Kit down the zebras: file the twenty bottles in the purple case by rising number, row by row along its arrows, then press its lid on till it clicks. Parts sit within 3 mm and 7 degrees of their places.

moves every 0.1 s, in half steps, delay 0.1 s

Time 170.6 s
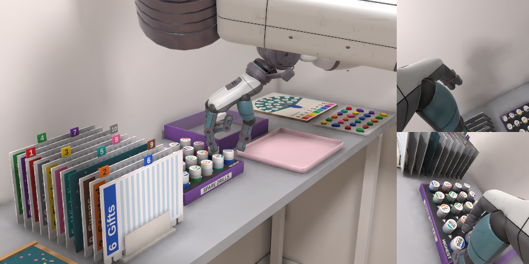C519 R518613554500600500400500490026t521526653i522589655m509555586e654546583 L478500519500600500581500442119t522514652i530370654m506370654e495511409

R500484500
R500494500m500500502
hold
hold
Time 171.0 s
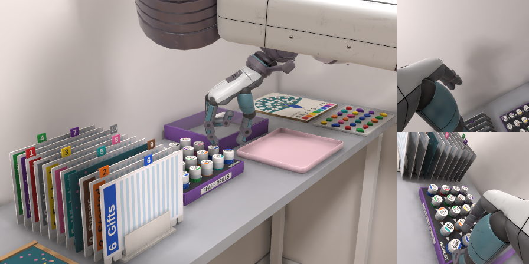C519 R518609554500600500400500490024t521527653i522589655m508554592e654544583 L478500519500600500581500442119t522514652i530370654m506370654e495511409

hold
Rt500496501i500506501m500500505
Rt500484502i502518502m499503523
Rt501473502i505532501m498528551
Rt500465498i507532498m497567555
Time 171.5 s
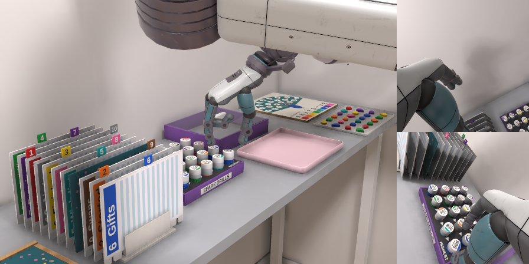C519 R518609554500600500400500490039t521518655i523601657m508554607e654544583 L478500519500600500581500442119t522514652i530370654m506370654e495511409

Rt500474497i506521497m499564537
Rt500485496i504510497m500544511
Rm500522500
hold
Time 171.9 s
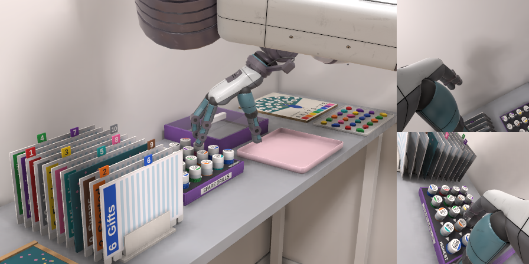C519 R518609554500600500400500490116t521488652i530627655m506621655e654544583 L478500519500600500581500442119t522514652i530370654m506370654e495511409

Rt500499500
Ri500504499
R500498500t500510502i500499500m500496500
R500494500t500514502i500495500m500492500
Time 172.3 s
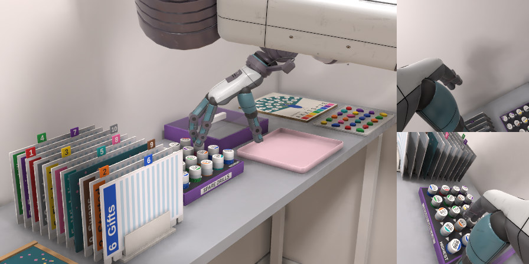C519 R518609554500600500400500490119t521486652i530628654m506630654e654544583 L478500519500600500581500442119t522514652i530370654m506370654e495511409

R499488517500506500500t500515501i500490500m500489500
R497484553500518500500t500511500i500490500m500489500
R497484587500528500500t500510500i500490500m500489500
R494492606500536500500t500510500i500490500m500489500e509490503
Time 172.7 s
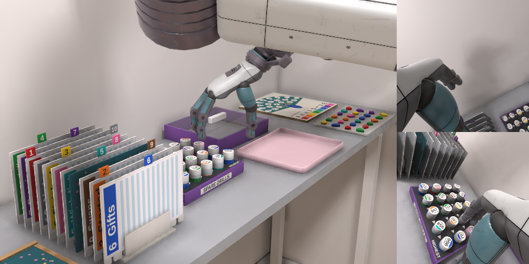C519 R517606561500600500400500498093t522503653i530616655m506618654e655543583 L478500519500600500581500442119t522514652i530370654m506370654e495511409

R492498611500538500500t500511500i500489500m500489500e501492502
R492500613500540500500t500511500i500489500m500489500e498496501
R492500613502540501500t500510500i500489500m500489500e496498499
R493500615502540501500t500509500i500489500m500489500e489498499
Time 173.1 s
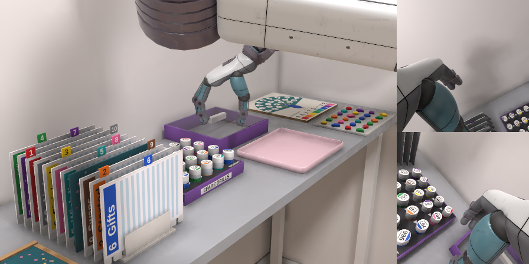C519 R516606584500600499404501526067t522516654i530603655m506604654e656541584 L478500519500600500581500442119t522514652i530370654m506370654e495511409

R493500615502538499500t500508500i500489500m500489500e482498497
R493500615502538499500t500498500i500499500m500499500e476498497
R493502609502538501500t500504499i500496499m500498500e474500495
R494512600502536501500t500500499i500497500m500498500e471504494
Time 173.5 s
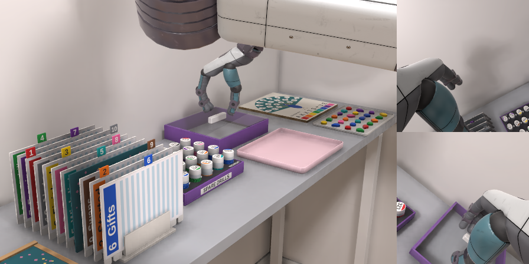C519 R515606608500600499415501552052t521522654i530593655m506595654e652541583 L478500519500600500581500442119t522514652i530370654m506370654e495511409

R494512577502526501500t500504500i500495500m500495500
R497510539502514499500t500503500m500495500
Rt500505500i500497500m500499500
R499500498t500499500i500499500m500499500
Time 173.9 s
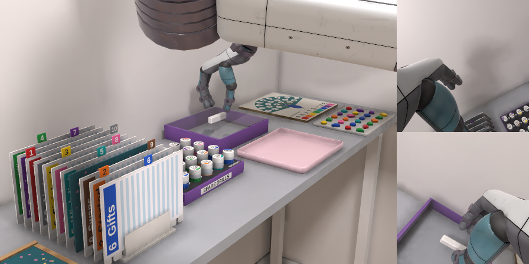C519 R514608621500600499424501565044t522525653i530589655m506591654e647542582 L478500519500600500581500442119t522514652i530370654m506370654e495511409

Rt500499500
R500506500t500504500i500497500m500497500
R498518499t500502500
R496528499t500504500i500495500m500495500
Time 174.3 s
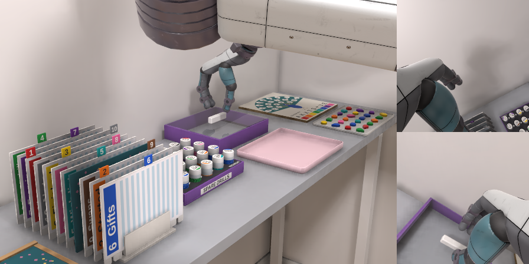C519 R514609621500600500424500565040t522528653i530587655m506589654e647542582 L478500519500600500581500442119t522514652i530370654m506370654e495511409

R498528499t500504500i500495500m500495500
R500522500i500495500m500495500
R500516500t500504500i500495500m500495500
R500512500t500504500i500495500m500495500
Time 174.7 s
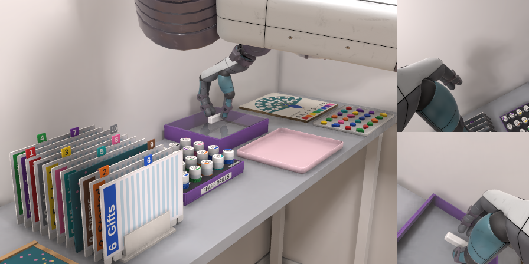C519 R514614621500600500424500565030t522532653i530581655m506583654e646544581 L478500519500600500581500442119t522514652i530370654m506370654e495511409

R500508500t500504500i500495500m500495500
R500506500t500504500i500495500m500495500
R500502500t499504500i500495500m500495500
Rt499504500i500495500m500495500
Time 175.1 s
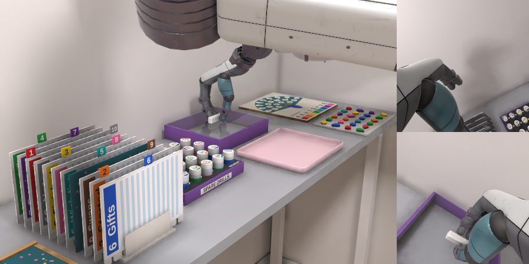C519 R514616621500600500424500565019t522536653i530575655m506577654e646545581 L478500519500600500581500442119t522514652i530370654m506370654e495511409

Rt500504500i500494500m500495500
Rt500504500i500494500m500495500
Rt501500500i500499500m500495500
Rm500495500
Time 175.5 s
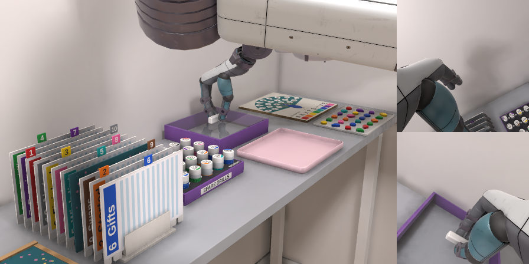C519 R514616621500600500424500565011t521539654i530570656m506571655e646545581 L478500519500600500581500442119t522514652i530370654m506370654e495511409

Rt501507498i500495498m500499499
Rt501513497i500491497m500499498
Rt501518495i500488496m500498497
Rm500496498
R500496500t501515495i499489496
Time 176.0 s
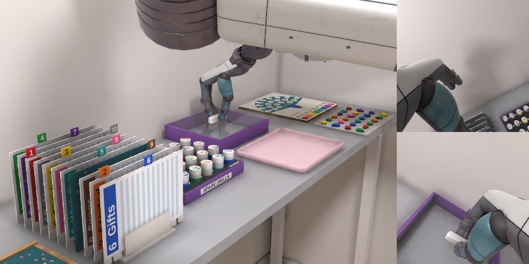C519 R514616621500600500424500565009t522540653i531569655m506570654e646545581 L478500519500600500581500442119t522514652i530370654m506370654e495511409

R500490500t501515496
R500472500
R500448500e504474505
R500426500e504464507
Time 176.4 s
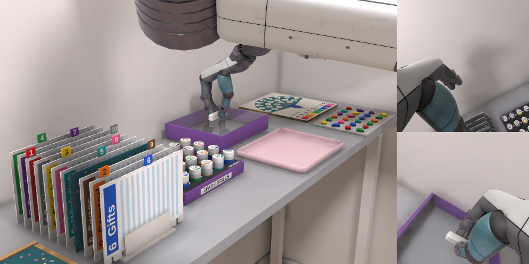C519 R514612621500600500424500565009t521540653i530569655m506571654e647545581 L477500519500600500581500442119t522514652i530370654m506370654e495511409

R500416500e506460507
R495424483500498500500
R485452450
R476482420
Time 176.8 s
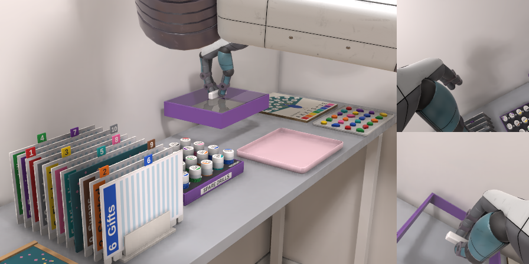C519 R513596619500600500423500564009t521540653i530569655m506571654e648537583 L478500519500600500581500442119t522514652i530370654m506370654e495511409

R470496400
R468498393500498500500e475498495
R468500393e469498493
R468498395500498500500e466500491
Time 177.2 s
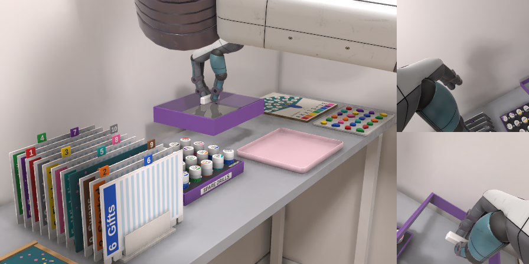C519 R507596598500600500423500564009t521540653i530569655m506571654e644537582 L477500519500600500581500442119t522514652i530370654m506370654e495511409

R467498391500496500500e461504489
R470500392e459502487
R470498392e454502485
R470500392499498498500e451504483
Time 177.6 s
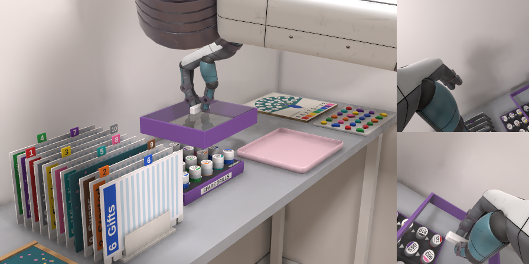C519 R500595575499600501422499562009t521540653i530569655m506571654e637538580 L478500519500600500581500442119t522514652i530370654m506370654e495511409

R468500393e448506480
R469502397498498499500e448506478
R472504406498498501500e449504478
R480510427500498500500
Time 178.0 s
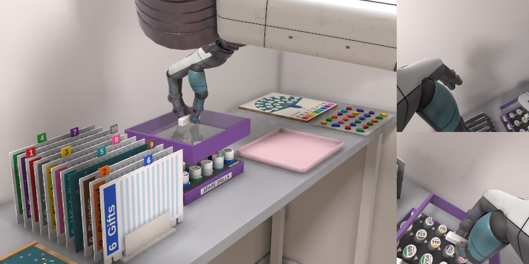C519 R494596553500600500421500561009t521540653i530569655m506571654e626539576 L478500519500600500581500442119t522514652i530370654m506370654e495511409

R489510464
R497506490
hold
hold
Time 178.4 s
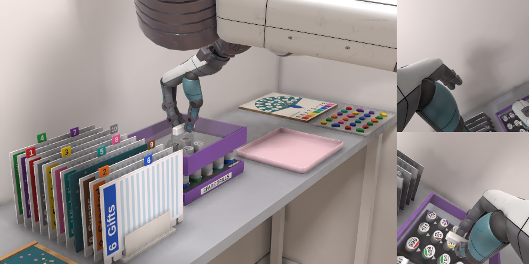C519 R491598546500600500421500561009t521540653i530569655m506571654e621540573 L477500519500600500581500442119t522514652i530370654m506370654e495511409

hold
R500500500
R494510500499500498500
R485528500502504491500
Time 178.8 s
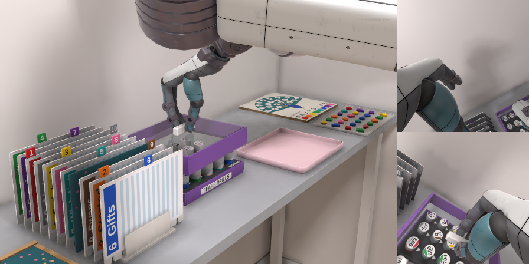C519 R491598546500600500421500561009t521540653i530569655m506571654e621540573 L478500519500600500581500442119t522514652i530370654m506370654e495511409

R481544499502506487500
R485546498500504487500
R494536500e484506490
R507516502
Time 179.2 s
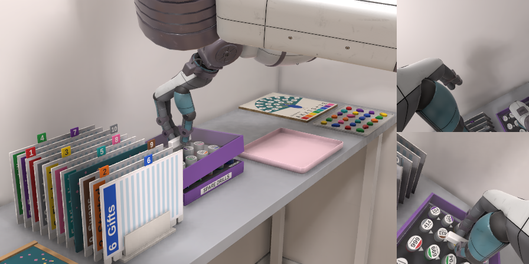C519 R489607546508600500423506563009t521540653i530569655m506571654e615543570 L477500519500600500581500442119t522514652i530370654m506370654e495511409

R516504504
R516504504497500503500
R513506500496500507500
R508504500499500511500
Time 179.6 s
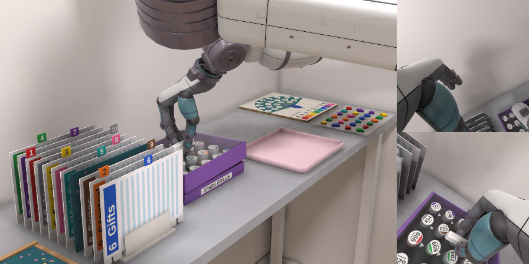C519 R491609547507600499423506563009t521540653i530569655m506571655e616544570 L478500519500600500581500442119t522514652i530370654m506370654e495511409

R508504498503500510500
R503504497502500508500
R499504498502500506500
R498502499501500504500
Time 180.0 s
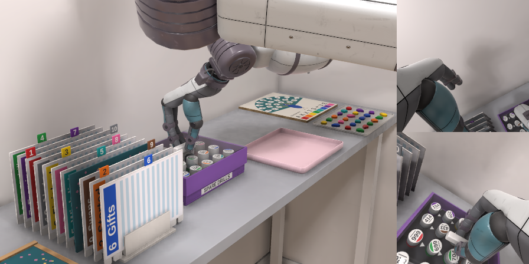C519 R492610546500600500422500563009t521540653i530569655m506571654e620546572 L478500519500600500581500442119t522514652i530370654m506370654e495511409

hold
hold
R500506500
R500514500
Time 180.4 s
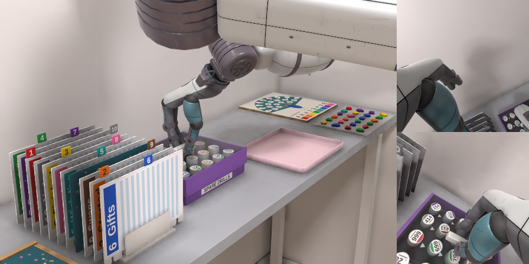C519 R491610546499600501422499563009t521540653i530569655m506570654e621546572 L478500519500600500581500442119t522514652i530370654m506370654e495511409

R500520500
R498528501
R498534501
R500538500
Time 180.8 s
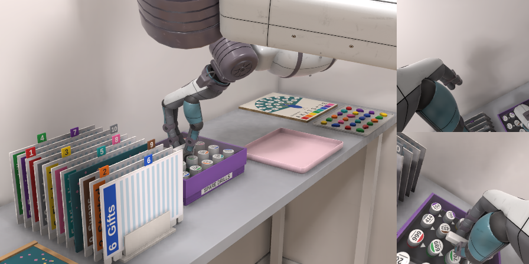C519 R491611546498600501422498563009t521540653i530569655m506570654e621547572 L478500519500600500581500442119t522514652i530370654m506370654e495511409

hold
hold
R498524501
R498512501e498498501
R498502501e499492502
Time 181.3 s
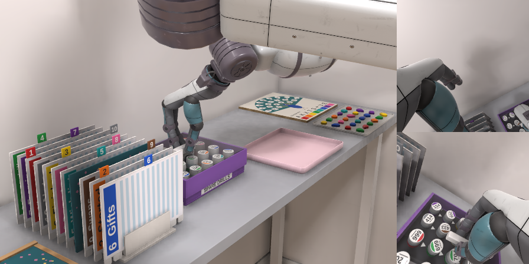C519 R492611546499600500422499563009t521540653i530569655m506570654e621548572 L478500519500600500581500442119t522514652i530370654m506370654e495511409

R500494500
R500492500
hold
hold
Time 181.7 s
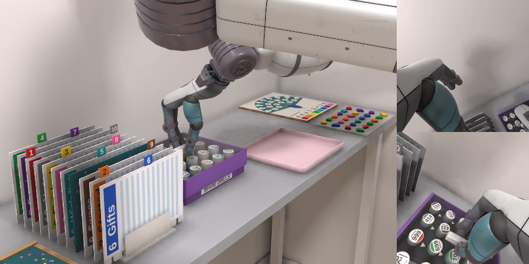C519 R491610546499600501422499563009t521540653i530569655m506570654e621546572 L477500519500600500581500442119t522514652i530370654m506370654e495511409

hold
R498498499t501511497i500492498m500497499
Rt500504499i500497499m500499499
R500500500t500499500i500501500m500501500
hold
Ri500501500m500501500
Rt500499500i500501500m500502500
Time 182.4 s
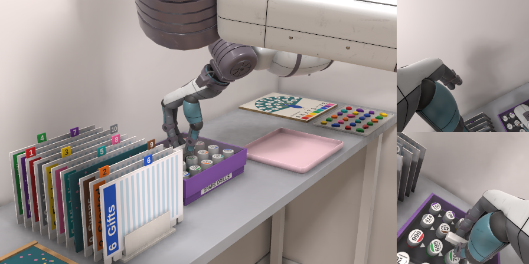C519 R491610546499600501422499563013t521538654i530570655m506571654e621547572 L478500519500600500581500442119t522514652i530370654m506370654e495511409

R500500500t500498500i500503500m500503500
R500498500t501494499i500508499m500508500
R500488500t501492499i500512499m500510500
R502476499t501491500i500514500m500512500
R502458501t500490500i500513500m500512500
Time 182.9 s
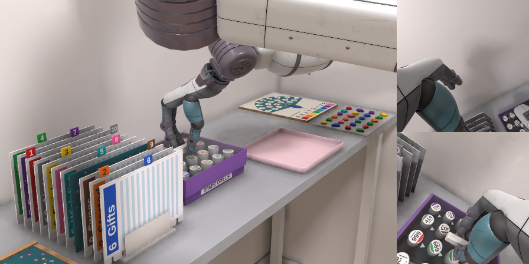C519 R491609546499600501422499563025t521533653i530577654m506579654e621546572 L478500519500600500581500442119t522514652i530370654m506370654e495511409

R506442505t500490500i500512500m500512500e504468507
R514422512t500489500i500511500m500511500e514458512
R524406518t500488500i500511500m500511500e524452518
R534404523t500488500i500511500m500511500e531454520
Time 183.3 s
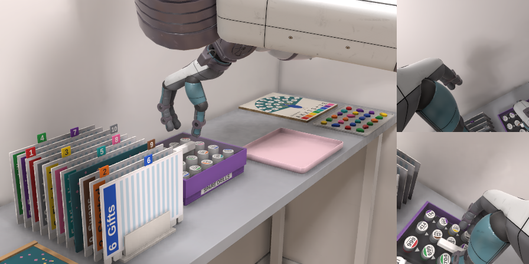C519 R492597548499600501422498563052t521521653i530593654m505593654e622540574 L478500519500600500581500442119t522514652i530370654m506370654e495511409

R537406526i500509500m500509500e537456520
R535422525t500496500e532462516
R527442519t500499500e522470510
R513470509t500501500
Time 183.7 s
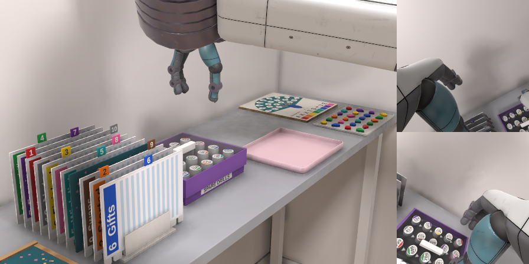C519 R499580552498600501422498563074t521510653i530604655m505604654e630531578 L478500519500600500581500442119t522514652i530370654m506370654e495511409

R504490505
R498500501
hold
hold
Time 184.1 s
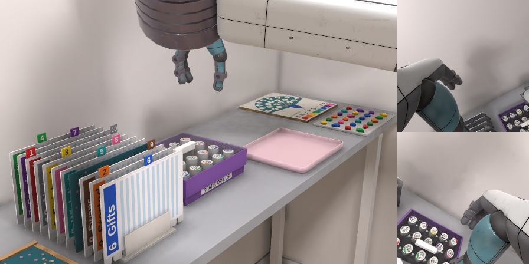C519 R502574554499600501422499563075t521510653i530605655m505605654e631529579 L478500519500600500581500442119t522514652i530370654m506370654e495511409

hold
hold
hold
hold
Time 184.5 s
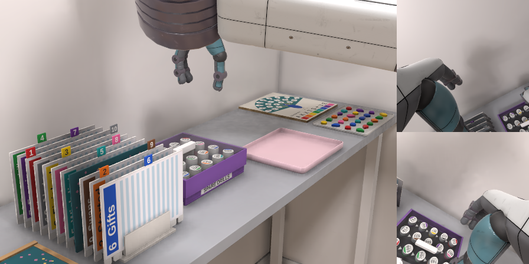C519 R502574554499600501422499563074t521510653i530605655m505605654e631529579 L478500519500600500581500442119t522514652i530370654m506370654e495511409

hold
hold
hold
hold
